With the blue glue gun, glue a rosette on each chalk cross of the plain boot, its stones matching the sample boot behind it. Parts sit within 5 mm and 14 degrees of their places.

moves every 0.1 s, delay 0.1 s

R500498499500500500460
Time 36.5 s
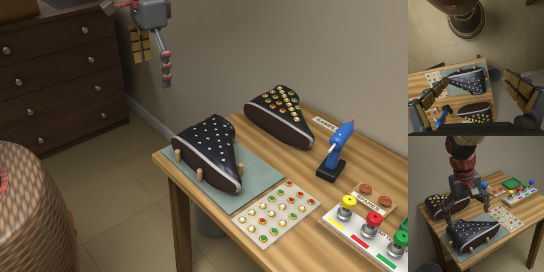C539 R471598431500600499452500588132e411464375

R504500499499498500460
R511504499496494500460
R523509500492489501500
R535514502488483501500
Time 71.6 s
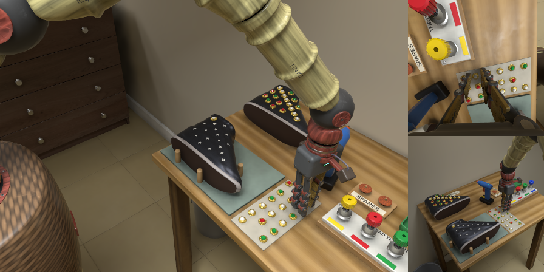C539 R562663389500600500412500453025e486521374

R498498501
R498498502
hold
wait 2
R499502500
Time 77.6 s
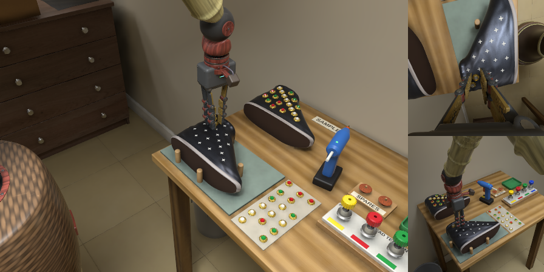C539 R509645450501600500414500449023e453498406

R501480498500499499540
R508477496497498497540
R516481493493498495540
R531489490489496490540
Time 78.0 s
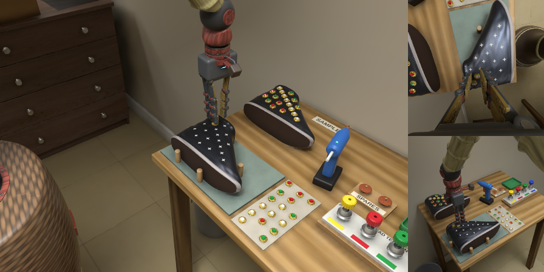C539 R512637449505600495415502447023e451494405

R542497486484494486540
R550500484481493483540
R555500482479492481540
R557500480478492480533
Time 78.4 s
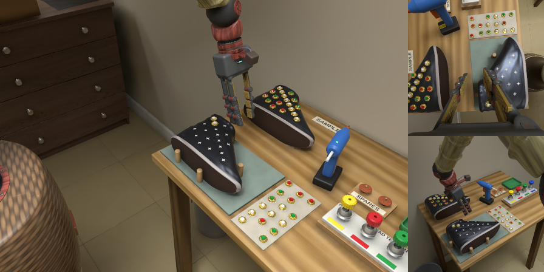C539 R533637442528591471422504437048e454503412

R557500480478492480500
R557501480479491479500
R556504480479491479500
R550510479481492481500
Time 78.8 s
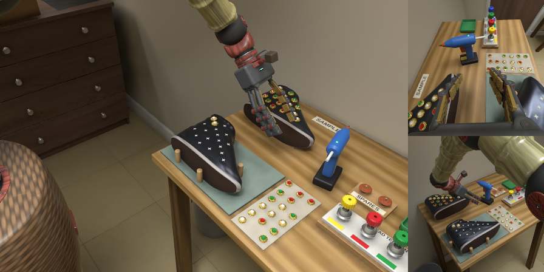C539 R558638434556567450432503427072e462519418

R542514480484494484500
R528514484488495489500
R516511488493497493500
R506505493497498496500
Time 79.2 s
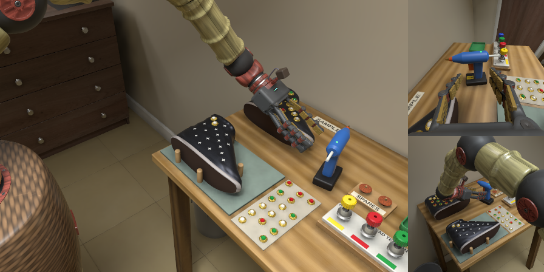C539 R572644428568547444437500422072e468534420

hold
hold
hold
hold
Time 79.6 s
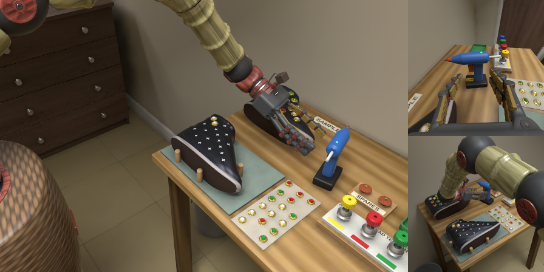C539 R572645427570546444438500422072e468535420

Re506505505
hold
hold
R506503491500498500500
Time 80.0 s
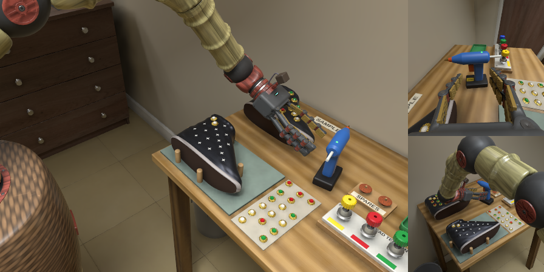C539 R572645427570546444438500422072e469535420

R513507484500496500500
R518511479500496500500
R521511479501497499471
R519511483
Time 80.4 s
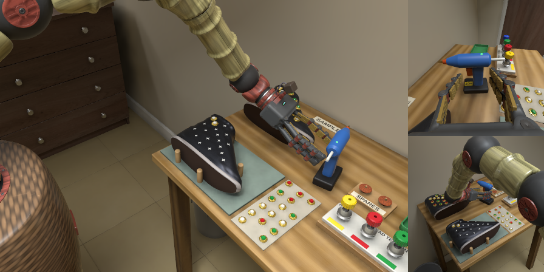C539 R580649420572545448442500419072e473538415

R515508487500499500500
R508503494
hold
hold
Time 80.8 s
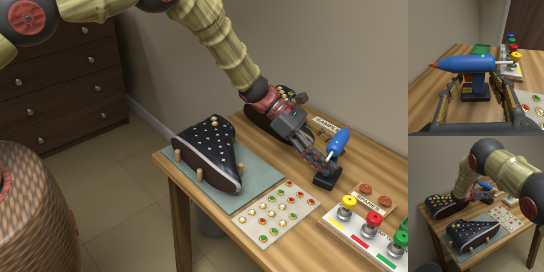C539 R584652417573545449442500418064e476541413

hold
hold
hold
hold
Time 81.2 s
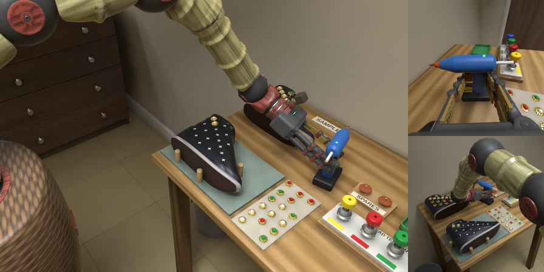C539 R584652417573545449443500418046e476541413

R498489498499500501500
R496476498498500502500
R492458501495499503500
R483447503492498505500
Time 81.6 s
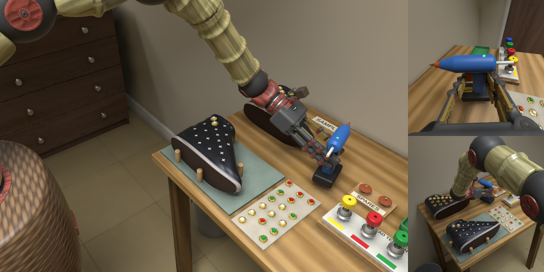C539 R582644417572545447443494418046e473534413

R467450506486497509500
R453460509481497513500
R442474513478496515500
R436484514476496516500
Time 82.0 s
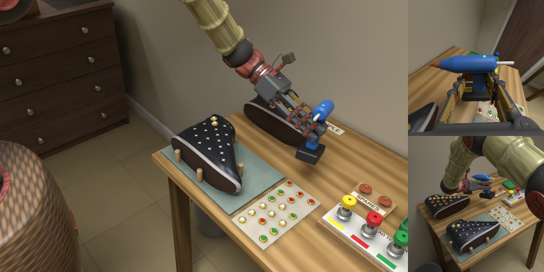C539 R564627421567544440452464420046e462518417

R433488514475496516500
R433488513476496516500
R433488513476496517500
R432490513476496517500
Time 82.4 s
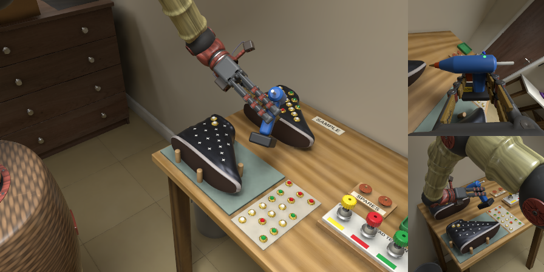C539 R535622428562537431471428436046e449514426

R432495513476496516500
R433500513477496515500
R439505512480496514500
R447508511484497512500
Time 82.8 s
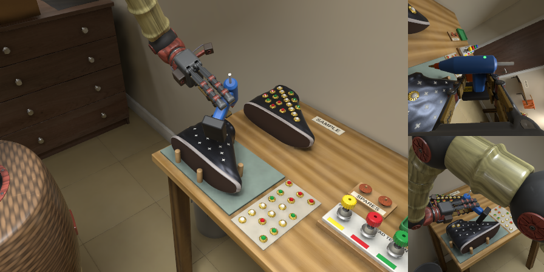C539 R507622435560527424494408462046e436516437

R461508507488499508500
R475506503493499505500
R488504500497500503500
R496502499
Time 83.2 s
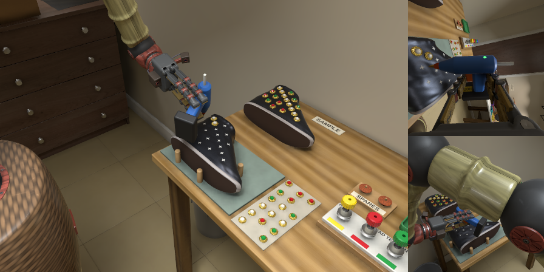C539 R495626438559523423503404473046e430519442

R500500499499500500500
hold
R499498499
hold
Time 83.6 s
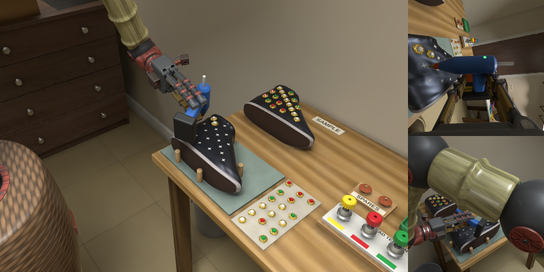C539 R495627438559523422503404474046e430520443

hold
hold
R503501495
R505503493500500500490
R504502494
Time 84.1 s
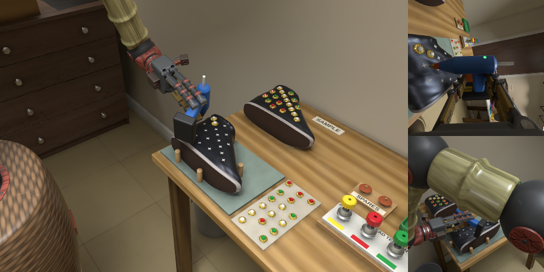C539 R496627437559523422503404474046e431521442

hold
hold
R499497498500500500490
R499498498500500500490
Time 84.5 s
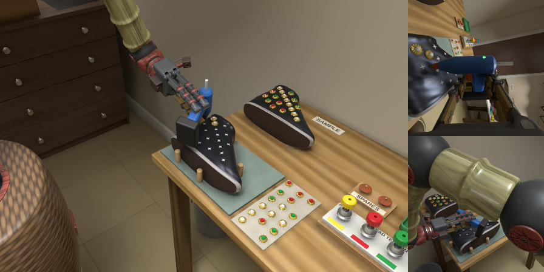C539 R496628436559523422503404474041e431521442

R500498498499500500490
R500498499499500500490
R499498499500500500490
hold
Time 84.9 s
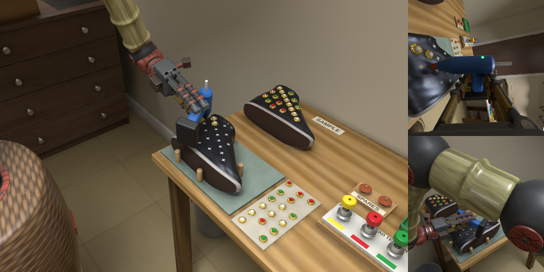C539 R496628436559522422503403474038e432521442

hold
R500497498500500500510
R500496499500500500505
R500493499
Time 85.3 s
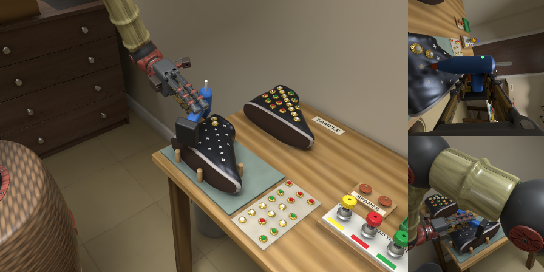C539 R496628436559523422503404474038e431521442

R500491499
R500488498
R502486498500500499500
R513486496504501497500
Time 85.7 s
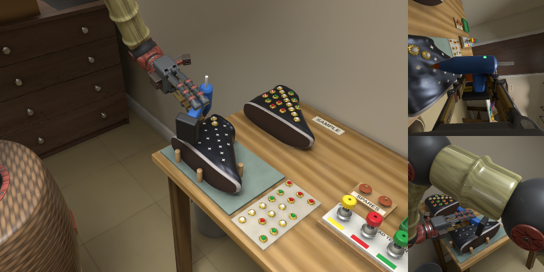C539 R497624436559523423502404473046e431518441

R528489493508502494500
R544491490512504491500
R555493489516505488500
R560496488519505486500
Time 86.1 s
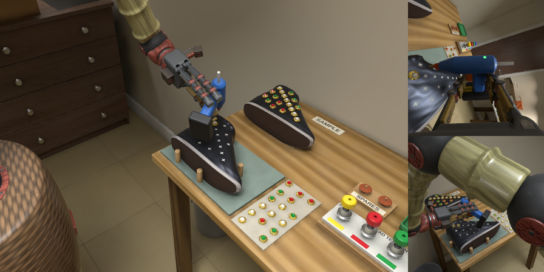C539 R511621433558527423490409460046e440515434

R561499487521505484500
R561503487522505483500
R562506488522505483500
R562508488522505482500
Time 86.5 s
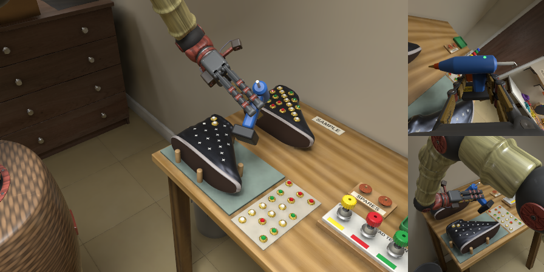C539 R538622427559537428466431436046e453517425

R562508488523505482500
R561509487523505482500
R560511488523505483500
R551523490521504485500
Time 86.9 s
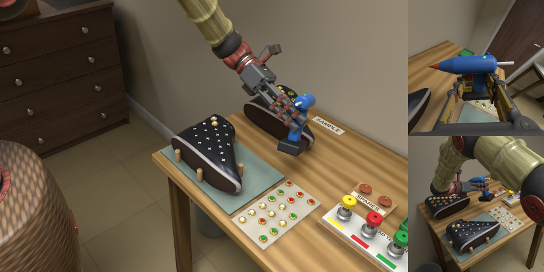C539 R566627422564543436445467423046e465524417

R541533492518503486500
R526542495513502489500
R513543498508501493500
R504533499504500496500
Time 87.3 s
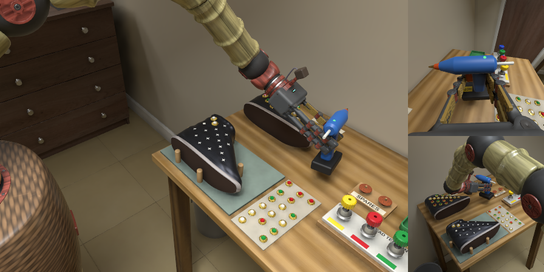C539 R582643419568545443437496422046e473539415

R501521499503500498520
R499509500
hold
hold
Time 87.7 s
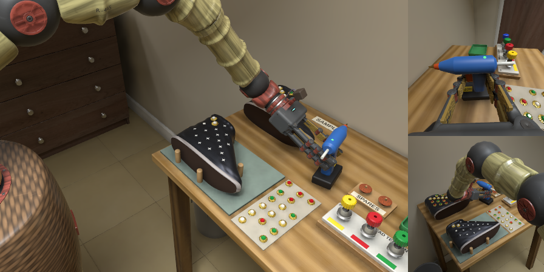C539 R583651418570545444437500422046e475544415

R499499499
hold
hold
hold
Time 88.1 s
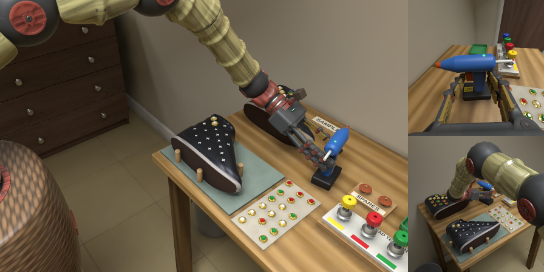C539 R583651419570545444437500422065e475544415

Re505501503
Re505501503
hold
Re504503502
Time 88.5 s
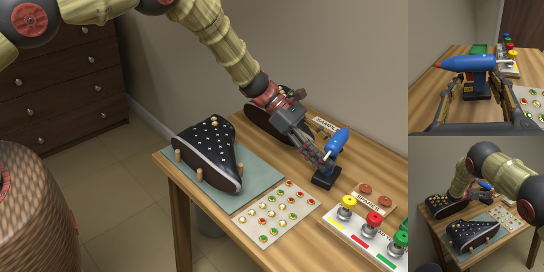C539 R583652419570545444437500422066e475543416

Re504503502
hold
hold
R493493503
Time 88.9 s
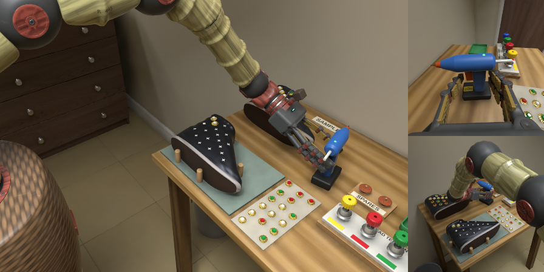C539 R583652419570545444437500422066e475543416

R486489509
R477484516
R472482517501500501460
R472485509503499505460
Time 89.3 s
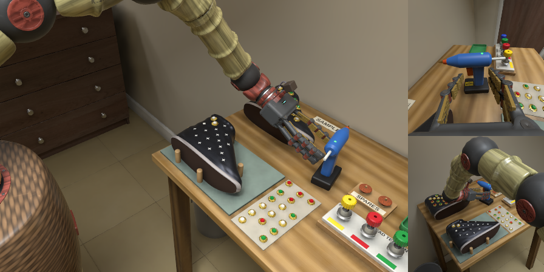C539 R574646425570546445438500422066e470536419

R474492495505498509460
R474500479508496514500
R473505466511495519464
R471507458513495523500
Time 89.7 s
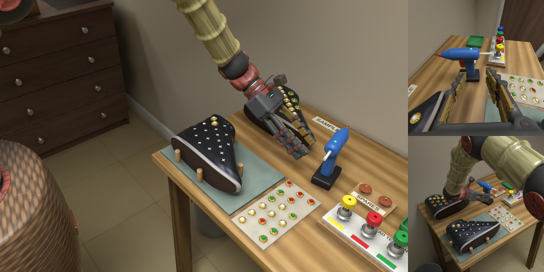C539 R562646418562564455442498418044e466519411

R468508456514495525500
R468508456514494525500
R469508458514494524500
R473507462512495522500
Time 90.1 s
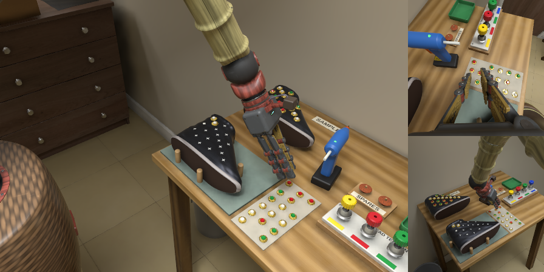C539 R548650401537589475451496413025e467502392

R476507466511496519500
R478509468510496518500
R478515469510495518500
R479521472510495517500
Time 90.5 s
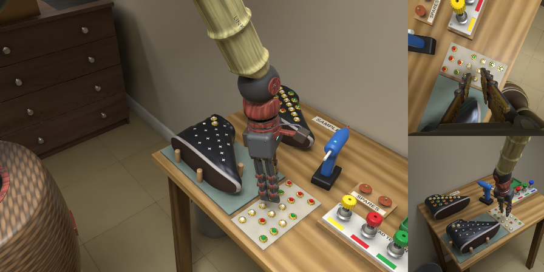C539 R538655387513599492458498409025e472500377

R485521480508497512500
R492515489505499507500
R495508496
R497504499500500501500
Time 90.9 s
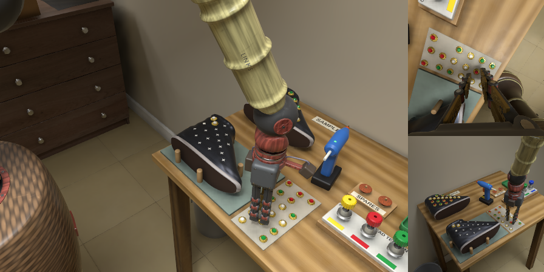C539 R533663381500600500460500408025e477505371

hold
hold
hold
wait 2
R499498501
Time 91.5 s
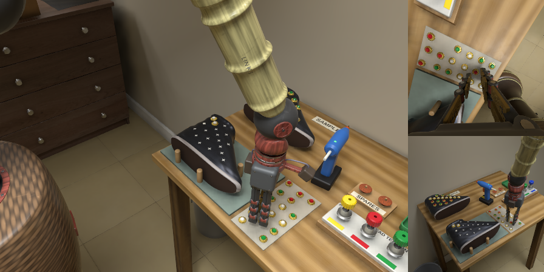C539 R533663381500600500460500408025e478505371

hold
hold
hold
R499503500
R499506500500499500500
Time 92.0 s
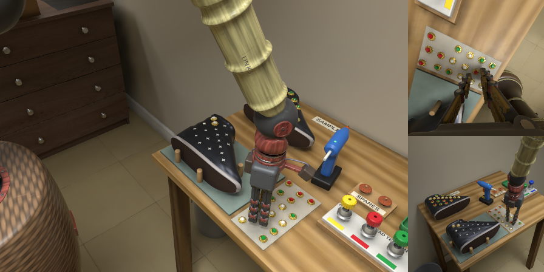C539 R533664382500600500460500408025e478506371

R499507500
R499504500500500500490
R498502500
R499500500
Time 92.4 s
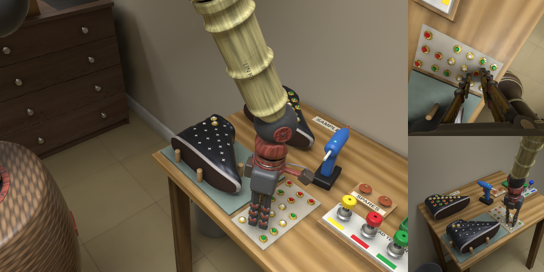C539 R533666382500600500461500408025e479508371

hold
hold
hold
hold
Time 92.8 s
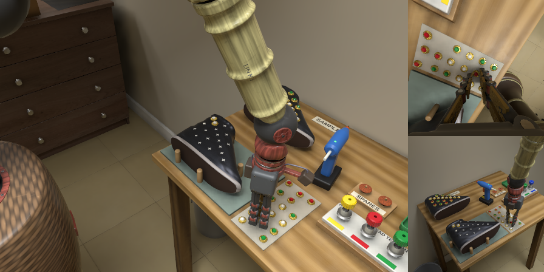C539 R534667382500600500461500408019e479508371

hold
R498490501
R497479502500500499500
R495464507499500499500
R492455514499501498500
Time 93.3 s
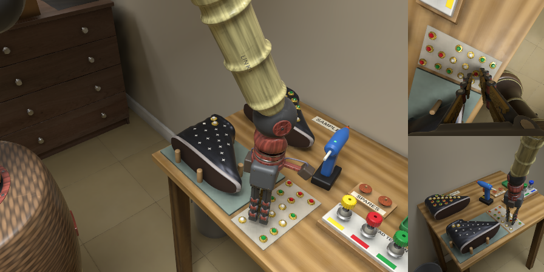C539 R533659383501600500461500408019e475502372

R486451526498501497500
R481454536497501497500
R477463545497501497500
R473475551498501498500
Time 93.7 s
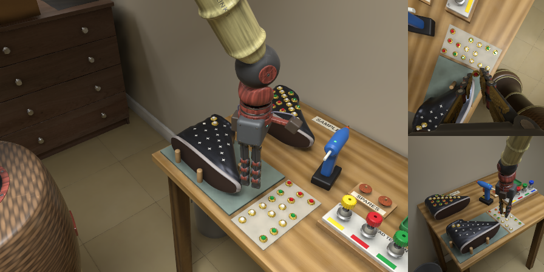C539 R526640398506600496459499409019e460488379

R471487555498501498500
R470495556498501498500
R470498556499501498500
R470498556499501498500
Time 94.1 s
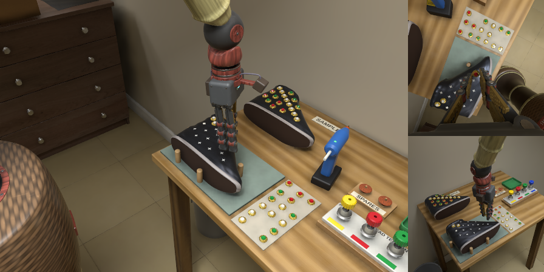C539 R513637422510599492457497410019e451486393

R470499556499501497500
R470500554
R474504548500500498500
R479508540499500498500
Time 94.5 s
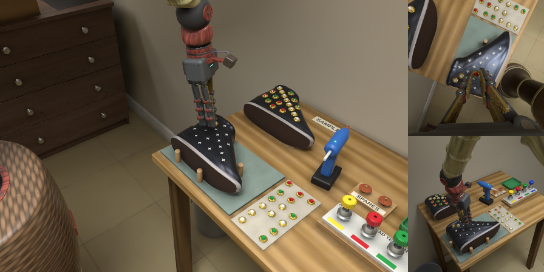C539 R501637446514598489456496410019e443488407

R487512527
R493511515
R498507505
R499503499
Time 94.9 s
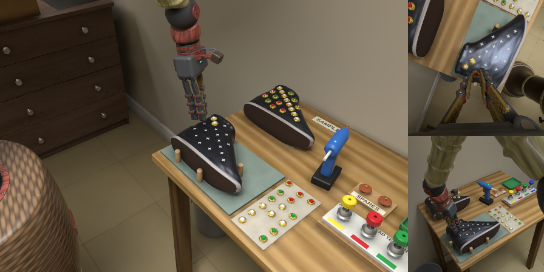C539 R498642455515598488456496410019e442493414

hold
hold
hold
hold
hold
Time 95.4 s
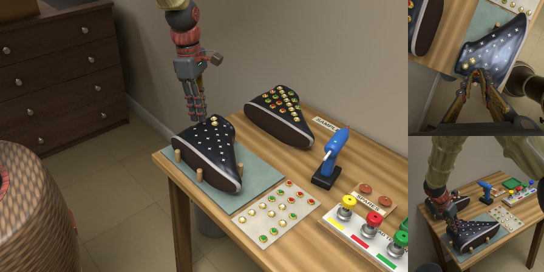C539 R498643455515598488456496410019e442493414

R500498498
R500498497
hold
R500499498500501500500
hold
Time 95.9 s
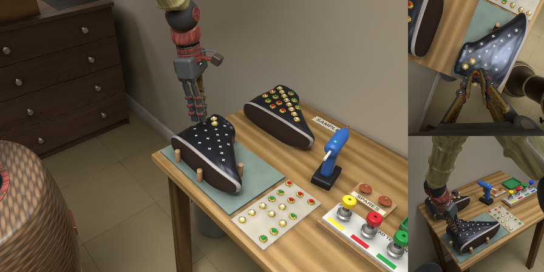C539 R498643454515598488456496410019e443493414

hold
R501502499
R501506499
R501506498
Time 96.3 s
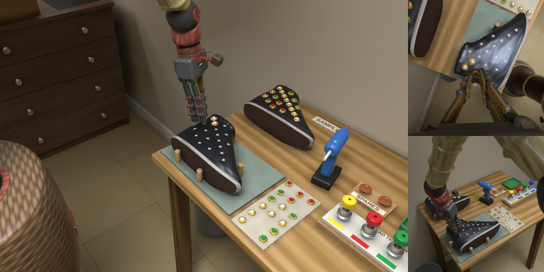C539 R498644454515598488456496410019e443494414

R501504498500500500510
R500502498500500500505
hold
hold
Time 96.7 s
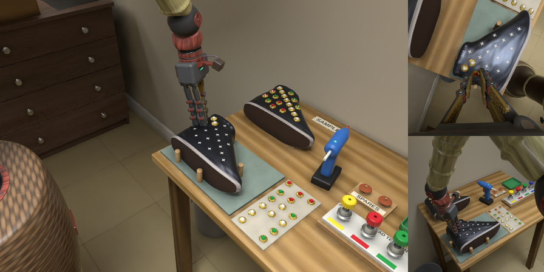C539 R499646454515598488456496411020e444495415

hold
hold
hold
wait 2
R499489500
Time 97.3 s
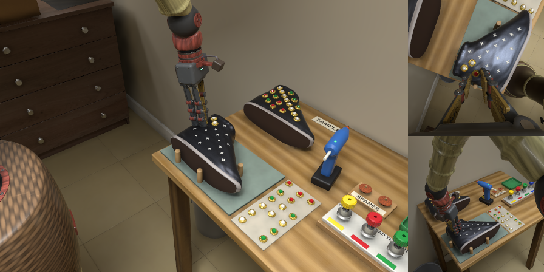C539 R499646454515598488456496410024e444495415

R499479500500500499540
R507477498499500496540
R518482493497501493540
R536490487493503489540
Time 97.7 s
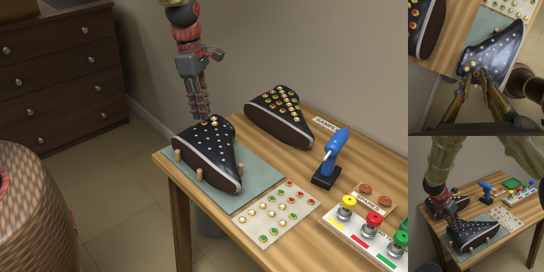C539 R502639453520597486455496411024e442491413

R552496483491504485540
R561500479489504481540
R565499477489505479540
R565498476488505478500
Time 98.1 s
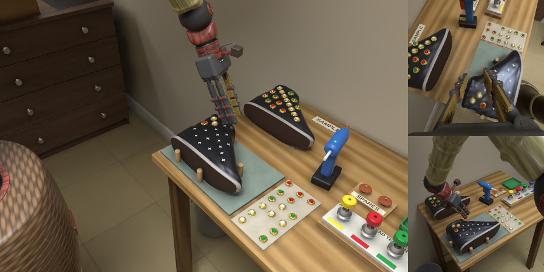C539 R527638445541586470448495415049e449500416

R566497475488505478500
R566500476488504478500
R564503476489504478500
R557509475490504480500
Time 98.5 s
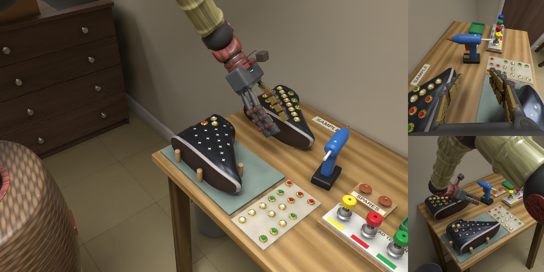C539 R556639435561563452441497419072e460517419

R548513477491503483500
R532514481493502488500
R518511487496501492500
R507505493
